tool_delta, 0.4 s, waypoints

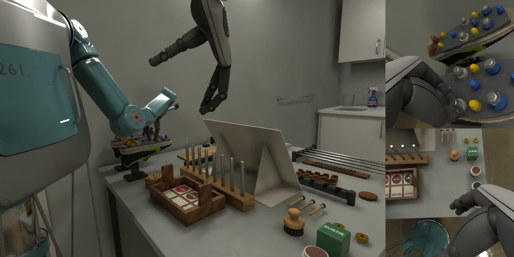R -19 -8 394, -69 66 32, 71 70 10, 96, tips 15 -12 123, 21 106 124, 4 106 125. L -205 231 1029, 0 100 0, 93 0 -37, 2, tips 15 -34 124, 16 -60 126, 6 -44 70. Base. Camera 416, -1 18 98, 100 4 0

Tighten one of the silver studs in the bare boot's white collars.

R499500500t500500500i500500500 L500499500500500606498t502480492i504522491m500500495 B500500500
